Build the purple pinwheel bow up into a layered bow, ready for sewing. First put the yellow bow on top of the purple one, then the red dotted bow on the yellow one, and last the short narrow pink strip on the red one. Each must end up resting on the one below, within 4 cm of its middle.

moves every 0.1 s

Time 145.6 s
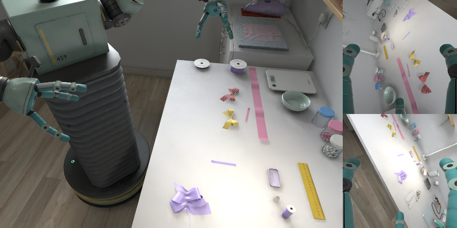C546 R434603355585552513534465413142t500418647i571541647m429541647e339623329 L546602465506551414408536515142t500582647i571459647m429459647e515528469

R499499500 L499498500
R499496500 L499496501
R499489501e501491500 L499489501e500492498
R498480501e501482500 L499480501e500482498
R498472501e501474500 L498471500e500474498
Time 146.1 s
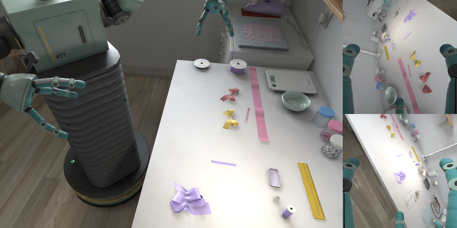C546 R434599355585552513534465413142t500418647i571541647m429541647e339620329 L546598465506551414408536516142t500582647i571459647m429459647e514525469

R498469501e501471499 L498468500e499472497
R499470500e501472499 L498469500e499473497
R499475500e500476501 L499474501e501476498
R499483500e497484503 L499483501e504483499
hold
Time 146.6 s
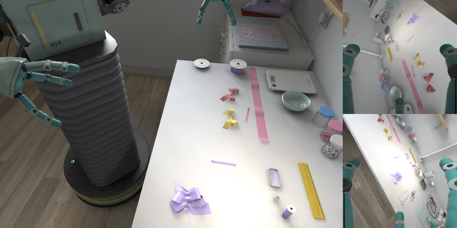C546 R434588355585552513534465413142t500418647i571541647m429541647e339609329 L546588465506551414408536516142t500582647i571459647m429459647e514513469

hold
hold
hold
hold
L499498500500502497500t500499500i499501500m501501500
L499498500501509485500t500491500i492505500m508505500
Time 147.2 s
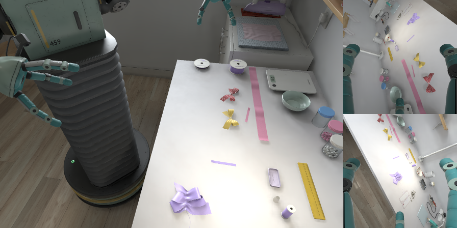C546 R434588355585552513534465413142t500418647i571541647m429541647e339608329 L546588465506551414408537516142t500582647i571459647m429459647e515513469

L499498500502518470500t500488500i490506500m510506500
L498498501503525457500t500489500i490505500m510506500
L498498501503528453500t500492500i491505500m510505500
L498498501502521465500t500494500i490505500m510505500
L499498500501511481500t500495500i490506500m510505500
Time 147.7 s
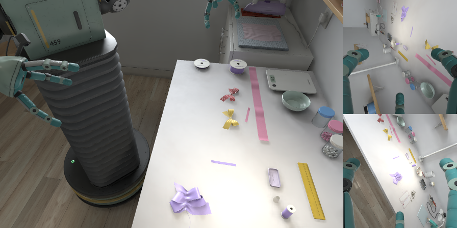C546 R434588355585552513534465413142t500418647i571541647m429541647e339608329 L546588465506551414449576542114t500566647i556467647m444468647e511508477

Lt500495500i491506500m509506500
Lt500493500i490506500m510506500
Lt500492500i490506500m510506500
Lt500492500i491505500m508505500
Lt500492500i496502500m504502500
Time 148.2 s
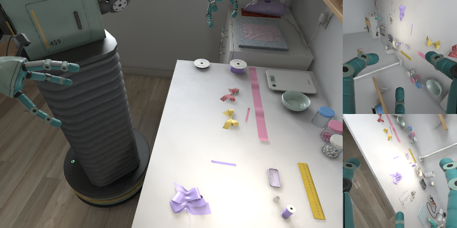C546 R434588355585552513534466413142t500418647i571541647m429541647e339608329 L546588464506551414455578543088t500557647i543475647m457475647e510508478

L497497501t500492500i497501500m503502500
L497497502t500491500
L497497502t500498500i493504499m507504499
L498497501t500489498i481511495m518511495
Lt500495499i496503499m504502499
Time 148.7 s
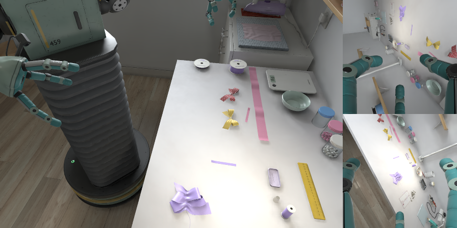C546 R434588355585552513534465413142t500418647i571541647m429541647e339608329 L545587465506551414455578543066t500546647i533480646m467481646e510507478

Lt500499500i506497501m494497501
hold
Lm493496501
Lt500501500
hold
L500499501501500499500
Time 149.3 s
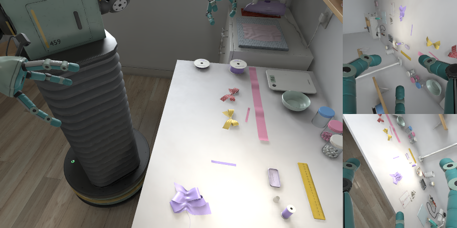C546 R434588355585552513534465413142t500418647i571541647m429541647e339608329 L545587465506551414455578543074t500545647i539478647m461478647e510507478

L501500500502500497500
L503502500504499496500e503502486
L504503500505499494500e504504480
L506504500506499493500e505506475
L508505500508499491500e506508472
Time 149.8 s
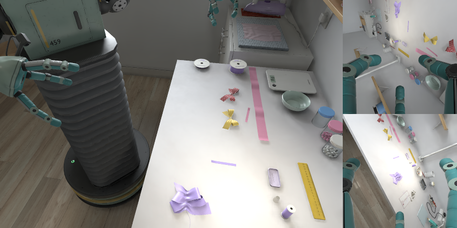C546 R434588355585552513534465413142t500418647i571541647m429541647e339608329 L547589465510555417459578547074t500545647i539478647m461478646e511508473

L510505500509499489500e506510467
L511506500511500488500e507512463
L512508500513501486500e507516459
L513509499515502485500e507520456
L514511499516503483500e507525452
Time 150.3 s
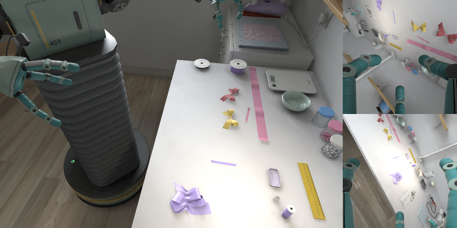C546 R434588355585552513534465413142t500418647i571541647m429541647e339608329 L553593465521566428474575561074t500545647i539478647m461478646e513513458

L515512498518504482500e506530450
L516513498519506481500e505534447
L516514497521508480500e504540447
L516515496523511479500e502546447
L516517495525513479500e500552447
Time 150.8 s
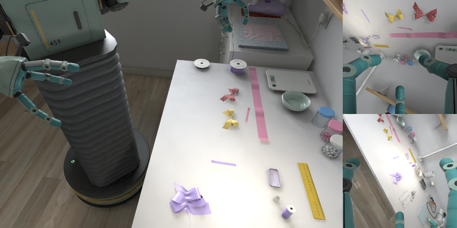C546 R434588355585552513534465413142t500418647i571541647m429541647e339608329 L561599464535577446501557582074t500545647i539478647m461478646e516528436

L515518493526515479500e497558448
L513520491526517479500e494563451
L512522490527520479500e490568453
L510523488528522479500e487574459
L508524486528524480500e482575462
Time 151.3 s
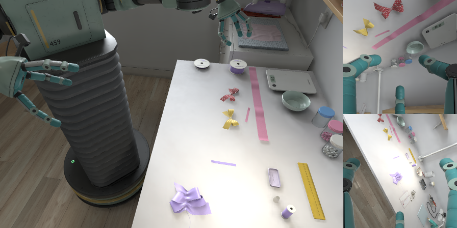C546 R433588355585552513534465413142t500418647i571541647m429541647e339608329 L568609461548581467537515592074t500545647i539478647m461478646e513554416

Re500501500 L505527484528526481500e478578468
L502529483528527482500e475579475
L500529482527528483500e471580480
L498529482526529483500e469579487
L496529482524529484500e467576493
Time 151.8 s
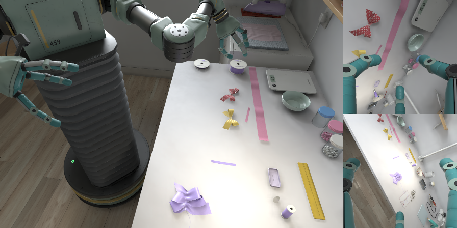C546 R433588354585552513534466413142t500418647i571541647m429541647e339608329 L570620454558579478566471569074t500545647i539478647m461478646e503587406

L495529483523528485500e467573501
L494527482521527486500e466569506
L493526482519527487500e466566511
L491525482517526488500e467561516
L490524483514525489500e468555519
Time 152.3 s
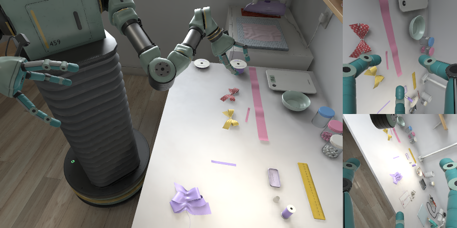C546 R433588354585552513534465413142t500418647i571541647m429541647e339608329 L568632446565573477576439523074t500545647i539478647m461478646e489617408

L488524483512524490500e469550521
L486523483511524491500e470545522
L484522483510523492500e471540522
L482521484508521493500e473535522
L482520486507519495500e474530521
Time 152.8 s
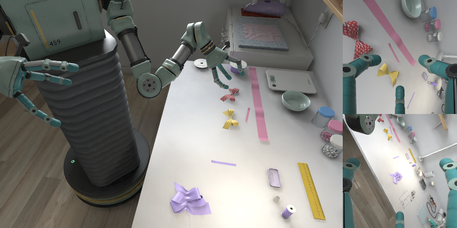C546 R433588354585552513534465413142t500418647i571541647m429541647e339608329 L561644437564569466567428481074t500545647i539478647m461478646e476636418

L481519487506518496500e476526520
L482517488505516496500e479521518
L483515490503514497500e481517515
L485512492502512498500e485514513
L488510494502510498500e488510511
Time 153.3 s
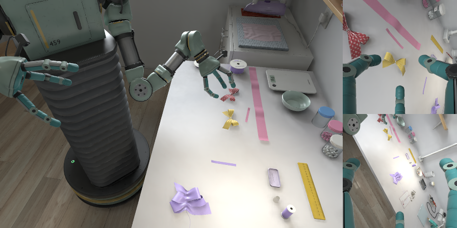C546 R433588354585552513534466413142t500418647i571541647m429541647e339608329 L554651431559568457557427463074t500545647i539478647m461478646e467646426

L490507496502507499500e491508508
L493505498501504499500
L496501499500502500500
hold
L500499501
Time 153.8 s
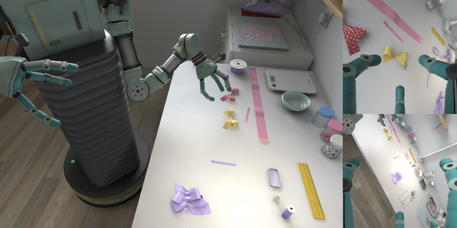C546 R433588354585552513534466413142t500418647i571541647m429541647e339608329 L551654429557568454553427457074t500545647i539478647m461478646e464648428

hold
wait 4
L501499501
hold
hold
hold
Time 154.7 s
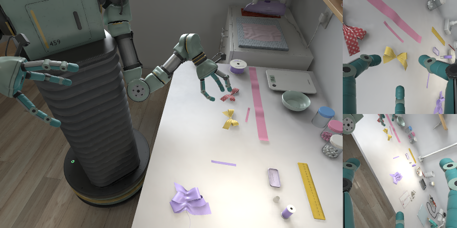C546 R433588354585552513534465413142t500418647i571541647m429541647e339608329 L551654429556568454553427457074t500545647i539478647m461478646e464648428

L503502498t500498500i498501500m502501500
L505505493t500490500i491505500m509505500
L510510484t500488500i489506500m510506500
L514515477t500488500i489506500m511506500
L519521470t500497499i496502499m504502499
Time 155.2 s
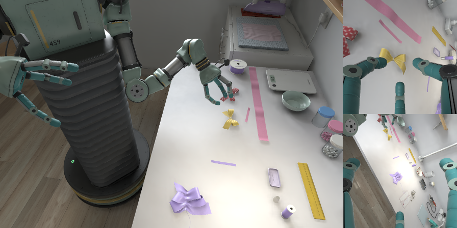C546 R433588354585552513534465413142t500418647i571541647m429541647e339608329 L555658424556568454553427457050t500533647i529483647m471484647e464645424

L521526466t500488497i485509495m515508495
L520527467500500499500t500497500i498501500m502501500
L517526472t500489497i486508495m513507496e500486484
L512523480t500501501i503498502m497498502e501490489
L508518487t500494499i492505498m507504498
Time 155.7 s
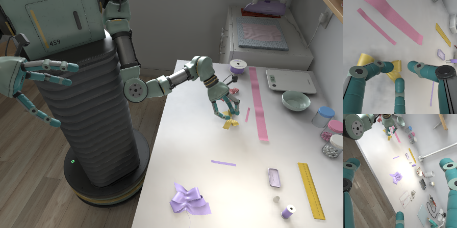C546 R433588354585552513534466413142t500418647i571541647m429541647e339608329 L562669412556568453552427457029t500524644i518489644m481489644e464640416

L504515493t500504502i506497503m495497503
L502511496m496498502
L501507499
hold
hold
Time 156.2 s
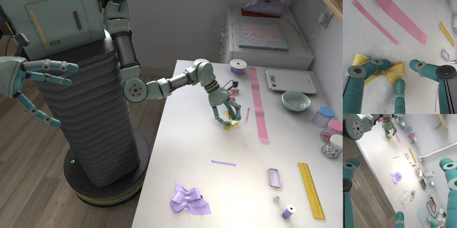C546 R433588354585552513534465413142t500418647i571541647m429541647e339608329 L564674409557568454552427457039t500528646i524486647m476486647e464639416

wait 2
L500501501
L500503501
L500505501
L500505501
L500499501
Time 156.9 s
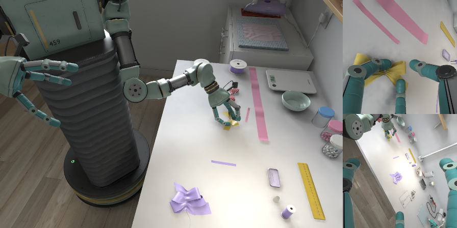C546 R433588354585551513534465413142t500418647i571541647m429541647e339608329 L564675409557568454552426457038t500528646i524488646m476489646e463640416

Li501497501m499497501
Lm499496501
Li501497501
hold
Lm499497500
Li501497500
Le500506507
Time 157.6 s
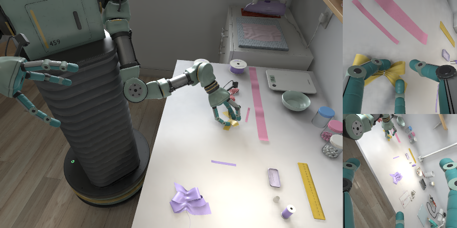C546 R433588354585552513534466413142t500418647i571541647m429541647e339608329 L564674409557568453552427457039t500528646i524487647m476486646e464640416

Li502497500m499497501e499513516
Le498519524
Le498520527
Lt500496501i497501501m503501501e499518526
L499503501t500496500i497502500m504502500
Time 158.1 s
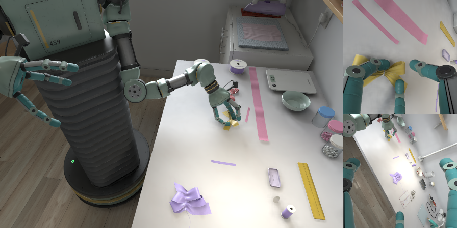C546 R433588354585552513534465413142t500418647i571541647m429541647e339608329 L564674409557568454552427457039t500527647i524486646m476486647e462646425

L498505501500501500500t500495500i496502500m504502500
L498505501t500494500i496502500m505502500
Lt500495500i496501500m504501500
L498503502t500495500i496500501m504500501
Lt500495500i496500501m504500501
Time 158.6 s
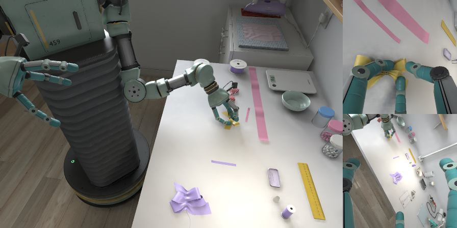C546 R433588354585552513534465413142t500418647i571541647m429541647e339608329 L563675410557568453552427456024t500520647i520491646m482492646e462648428

L498503502t500495500i496500501m504500501
Lt500495500i495500500m505500500
L498503501t500495500i494500500m505500500
Lt500495500m505500500
L498503501t500495500i495500501m504500501
